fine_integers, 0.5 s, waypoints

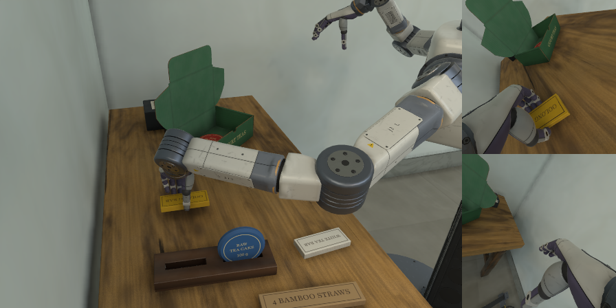R 492 -250 278, 17 0 -99, 99 -1 17, 96, tips 15 -12 123, 21 106 124, 4 106 125, -13 107 122, -28 104 102. L 542 544 45, 0 1 -100, -70 72 1, 46, tips 15 -16 124, 21 -76 125, 4 -76 125, -12 -76 122, -28 -73 109. Base. Camera 42 1093 607, 47 -72 -51, -84 -55 0
49239,-24993,27830,21408,21274,1830,9600,1499,-1210,12305,2111,10570,12422,395,10637,12530,-1254,10675,12160,-2815,10440,10220,54168,54362,4525,11796,-29111,-99,4567,1534,-1572,12418,2111,-7628,12525,422,-7649,12549,-1245,-7649,12190,-2793,-7263,10937,0,0,0

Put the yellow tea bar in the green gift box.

49191,-25020,27869,21406,21274,1841,9600,1492,-1200,12307,2113,10562,12425,393,10631,12533,-1256,10666,12164,-2815,10434,10224,57042,43735,12452,17705,-25970,-36,3097,1529,-2698,12261,2094,-6963,12447,457,-7201,12449,-1240,-7469,12175,-2785,-7317,10936,-9,9,0
